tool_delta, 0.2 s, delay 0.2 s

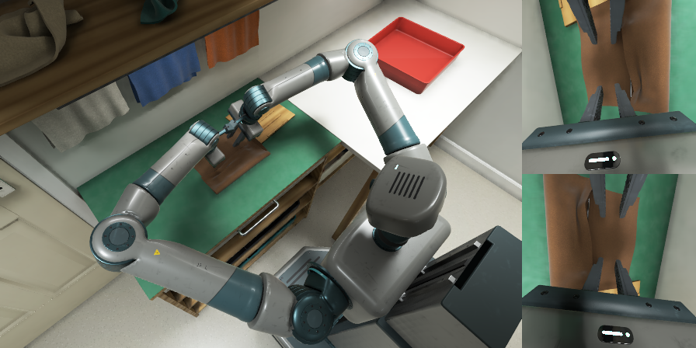R -101 857 677, -36 92 16, -58 -35 74, 29. L -186 857 598, -12 92 38, 67 36 -65, 29. Base. Camera 903, 0 85 52, 100 0 0

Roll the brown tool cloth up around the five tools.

R488522498504496534500 L485477499496497466500 B500500500
